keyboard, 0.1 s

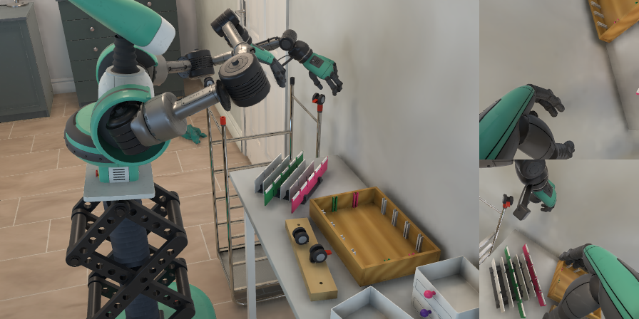R 47 532 1418, 0 100 0, 98 0 21, 96, tips 15 -12 123, 21 106 124, 4 106 125, -13 107 122, -28 104 102. L 283 632 1616, 38 84 39, -71 -1 70, 48, tips 15 -15 124, 24 -78 125, 6 -78 125, -10 -40 66, -22 -39 60. Base. Camera 927, -2 49 87, 100 3 0

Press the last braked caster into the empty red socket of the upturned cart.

-
